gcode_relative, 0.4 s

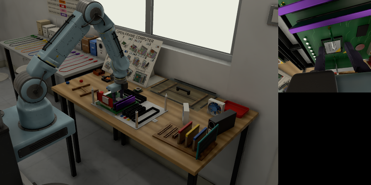R 514 -65 35, 0 0 -100, -100 2 0, 43. Base. Camera -375 -1028 742, 65 60 -46, 68 -73 0

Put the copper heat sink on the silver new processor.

G91 G1 X2.6 Y-1.1 Z10.2 A-0.4 B-0.4 C0.4 S43.2
